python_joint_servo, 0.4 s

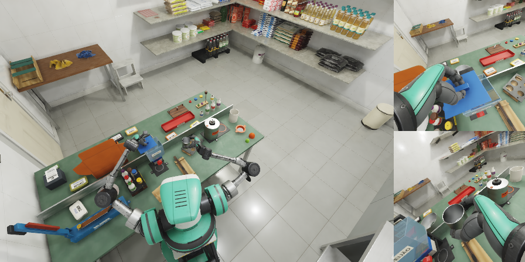R joints 126 78 -76 137 69 -69 125, 493 -161 1154, 52 68 -52, 79 -61 -1, 51, tips 15 13 124, 24 78 125, 6 79 125, -10 43 56, -22 42 51. L joints 129 42 -69 92 84 -93 75, 554 117 1218, 11 -41 -91, -96 -27 0, 11, tips 15 -34 124, 24 -59 125, 7 -60 125, -10 -43 56, -22 -42 51. Torso joints 166. Base. Camera -246 60 2216, 59 -24 -77, -37 -93 1
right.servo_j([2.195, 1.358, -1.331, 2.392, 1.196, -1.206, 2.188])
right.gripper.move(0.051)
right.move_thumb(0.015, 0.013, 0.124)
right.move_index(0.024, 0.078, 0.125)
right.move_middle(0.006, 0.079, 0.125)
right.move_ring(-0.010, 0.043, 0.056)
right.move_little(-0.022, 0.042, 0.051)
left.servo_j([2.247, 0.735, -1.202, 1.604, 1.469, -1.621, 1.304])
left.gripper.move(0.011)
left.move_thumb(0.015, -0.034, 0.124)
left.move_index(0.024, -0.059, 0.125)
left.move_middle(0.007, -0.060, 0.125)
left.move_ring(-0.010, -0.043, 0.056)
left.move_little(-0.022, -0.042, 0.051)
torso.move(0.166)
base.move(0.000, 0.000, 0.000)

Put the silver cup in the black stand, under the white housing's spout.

right.servo_j([2.128, 1.321, -1.363, 2.317, 1.192, -1.097, 2.095])
right.gripper.move(0.036)
right.move_thumb(0.016, 0.040, 0.119)
right.move_index(0.023, 0.066, 0.123)
right.move_middle(0.006, 0.065, 0.121)
right.move_ring(-0.011, 0.043, 0.056)
right.move_little(-0.021, 0.041, 0.052)
left.servo_j([2.255, 0.684, -1.222, 1.614, 1.417, -1.617, 1.318])
left.gripper.move(0.000)
left.move_thumb(0.017, -0.050, 0.118)
left.move_index(0.022, -0.051, 0.122)
left.move_middle(0.006, -0.052, 0.121)
left.move_little(-0.021, -0.042, 0.051)
